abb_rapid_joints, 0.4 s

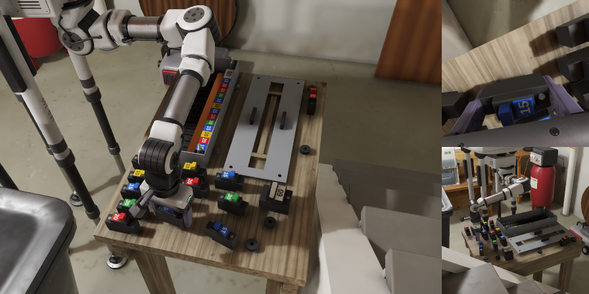R joints 9 101 102 97 80 77 6, 531 -440 44, 0 0 -100, -94 35 0, 75. Torso joints 601. Base. Camera 711 -937 856, -7 67 -74, 100 7 -4
MoveAbsJ [9.3,101.1,102.0,97.4,80.3,77.1,5.8], vmax, fine, tool0;
g_MoveTo 75.4;
Set_torso [601.4];
Set_base [0.0,0.0,0.0];

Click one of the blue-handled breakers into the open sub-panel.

MoveAbsJ [3.0,107.4,94.9,103.0,73.9,81.8,4.7], vmax, fine, tool0;
g_MoveTo 65.0;
Set_base [-0.1,-0.1,0.0];
